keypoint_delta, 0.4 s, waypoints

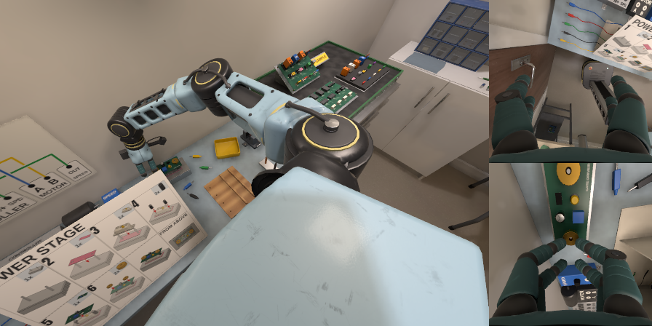R -358 588 371, -11 99 -8, 56 0 -83, 12, tips 19 -13 131, 19 14 131, -19 14 131, -19 -13 131. L -515 227 -246, 0 100 0, 50 0 86, 112, tips 19 66 131, 19 -66 131, -19 -66 131, -19 66 131. Base. Head -60 56. Camera 1495, 0 83 56, 100 0 0

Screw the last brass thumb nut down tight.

R501500500507499478503500506t500506498i500492497m500492497r500508497 L500500500500500499500500499 B500500500
